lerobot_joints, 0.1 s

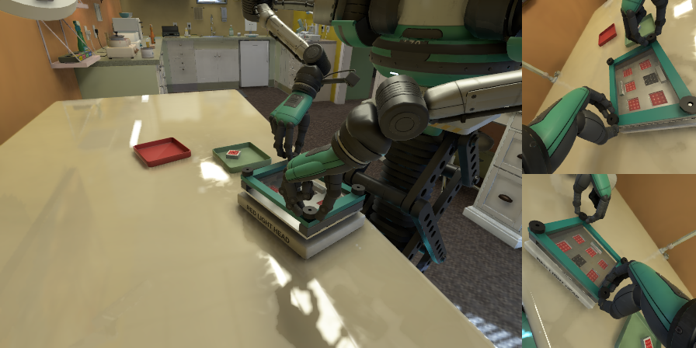R joints 106 53 -128 141 -149 63 -87, 353 -103 98, 0 0 -100, 97 25 0, 21, tips 18 28 124, 25 66 125, 6 63 124, -10 43 56, -22 42 51. L joints 89 49 -102 100 -80 40 153, 481 93 96, 0 0 -100, -35 94 0, 21, tips 16 -28 124, 23 -66 125, 6 -63 124, -10 -43 56, -22 -42 51. Torso joints 305. Base. Camera 780 372 380, -51 -72 -47, -82 58 1
{"right_j1.pos": 105.9, "right_j2.pos": 53.0, "right_j3.pos": -127.8, "right_j4.pos": 140.9, "right_j5.pos": -148.6, "right_j6.pos": 62.9, "right_j7.pos": -87.4, "right_grip.pos": 22, "right_thumb_x.pos": 18.0, "right_thumb_y.pos": 28.2, "right_thumb_z.pos": 124.2, "right_index_x.pos": 24.9, "right_index_y.pos": 65.8, "right_index_z.pos": 125.2, "right_middle_x.pos": 6.1, "right_middle_y.pos": 62.8, "right_middle_z.pos": 124.3, "right_ring_x.pos": -10.0, "right_ring_y.pos": 43.3, "right_ring_z.pos": 55.7, "right_little_x.pos": -21.9, "right_little_y.pos": 41.8, "right_little_z.pos": 51.0, "left_j1.pos": 88.6, "left_j2.pos": 49.4, "left_j3.pos": -102.3, "left_j4.pos": 99.8, "left_j5.pos": -79.8, "left_j6.pos": 40.3, "left_j7.pos": 152.9, "left_grip.pos": 22, "left_thumb_x.pos": 16.2, "left_thumb_y.pos": -28.1, "left_thumb_z.pos": 124.4, "left_index_x.pos": 23.5, "left_index_y.pos": -66.2, "left_index_z.pos": 125.5, "left_middle_x.pos": 6.1, "left_middle_y.pos": -62.7, "left_middle_z.pos": 124.2, "left_ring_x.pos": -10.3, "left_ring_y.pos": -43.1, "left_ring_z.pos": 56.1, "left_little_x.pos": -21.9, "left_little_y.pos": -41.5, "left_little_z.pos": 50.7, "t1.pos": 305.3, "forward.pos": 0.0, "left.pos": 0.0, "turn_left.pos": 0.0}

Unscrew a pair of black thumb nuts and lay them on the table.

{"right_j1.pos": 101.7, "right_j2.pos": 47.6, "right_j3.pos": -123.0, "right_j4.pos": 140.3, "right_j5.pos": -146.3, "right_j6.pos": 76.1, "right_j7.pos": -72.8, "right_grip.pos": 35, "right_thumb_x.pos": 16.0, "right_thumb_y.pos": 20.2, "right_thumb_z.pos": 124.2, "right_index_x.pos": 23.8, "right_index_y.pos": 72.8, "right_index_z.pos": 125.2, "right_middle_x.pos": 6.1, "right_middle_y.pos": 71.8, "right_middle_z.pos": 125.3, "right_ring_x.pos": -10.0, "right_ring_y.pos": 42.3, "right_ring_z.pos": 57.7, "right_little_x.pos": -21.9, "right_little_y.pos": 41.8, "right_little_z.pos": 54.0, "left_j1.pos": 85.1, "left_j2.pos": 46.1, "left_j3.pos": -97.1, "left_j4.pos": 91.9, "left_j5.pos": -67.8, "left_j6.pos": 50.1, "left_j7.pos": 128.6, "left_grip.pos": 36, "left_thumb_x.pos": 15.3, "left_thumb_y.pos": -19.1, "left_thumb_z.pos": 124.4, "left_index_x.pos": 23.5, "left_index_y.pos": -73.2, "left_index_z.pos": 125.5, "left_middle_x.pos": 6.1, "left_middle_y.pos": -71.7, "left_middle_z.pos": 125.2, "left_ring_x.pos": -10.3, "left_ring_y.pos": -43.1, "left_ring_z.pos": 59.1, "left_little_x.pos": -21.9, "left_little_y.pos": -40.5, "left_little_z.pos": 51.7, "t1.pos": 305.4, "forward.pos": -0.1, "left.pos": 0.0, "turn_left.pos": 0.0}
